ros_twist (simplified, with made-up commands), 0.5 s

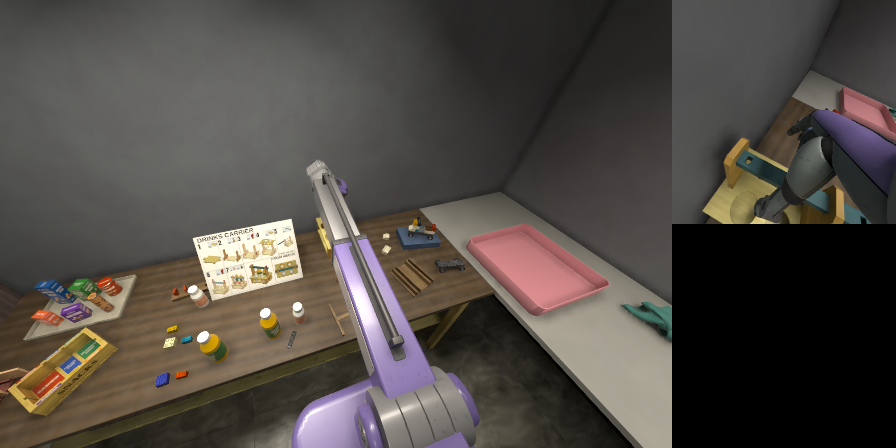R 865 -128 284, 32 5 -94, 4 -100 -4, 64, tips 15 -9 122, 16 103 119, 6 36 87, -8 31 78, -18 32 70. Base. Camera 36 145 897, 70 -23 -67, -31 -95 0

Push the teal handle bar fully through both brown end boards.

twist: {linear: {x: -0.066, y: 0.000, z: 0.040}, angular: {x: -0.23, y: -0.01, z: 0.63}}
gripper: {position: 0.064}
thumb: {thumb_x: 0.000, thumb_y: 0.000, thumb_z: 0.000}
index: {index_x: 0.000, index_y: 0.000, index_z: 0.000}
middle: {middle_x: 0.000, middle_y: 0.000, middle_z: 0.000}
ring: {ring_x: 0.000, ring_y: 0.000, ring_z: 0.000}
little: {little_x: 0.000, little_y: 0.000, little_z: 0.000}
cmd_vel: {linear: {x: 0.000, y: 0.000}, angular: {z: 0.000}}
